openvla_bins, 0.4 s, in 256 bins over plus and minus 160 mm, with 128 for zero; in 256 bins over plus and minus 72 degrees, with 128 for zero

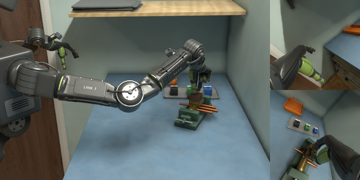R 248 -4 1316, 2 92 40, 47 -36 81, 15, tips 16 31 124, 23 60 125, 6 62 126, -9 40 59, -21 40 53. L -329 -145 1631, 37 82 44, -34 56 -75, 96, tips 15 12 123, 24 -105 124, 6 -106 125, -10 -40 67, -21 -39 59. Base. Camera 653, -3 -92 -40

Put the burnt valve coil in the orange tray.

128 126 127 128 108 118 1 127 128 128 128 128 128 128 128 128 128 128 127 128 129 127 128 128 128 128 128 128 255 128 128 128 128 128 128 128 128 128 128 128 128 128 128 128 128 128 128
